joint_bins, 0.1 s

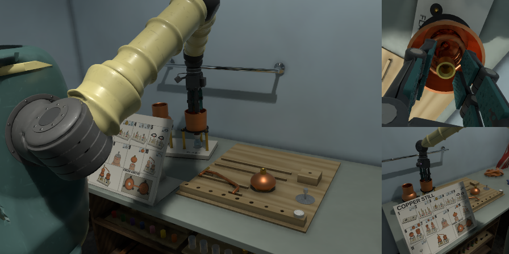R joints 120 2 40 72 -39 -62 -66, 868 70 975, -1 1 -100, 95 32 0, 34. Torso joints 619. Camera -267 -781 1397, 74 58 -34, 60 -80 -6

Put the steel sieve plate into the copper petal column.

131 130 128 129 129 126 127 77 128
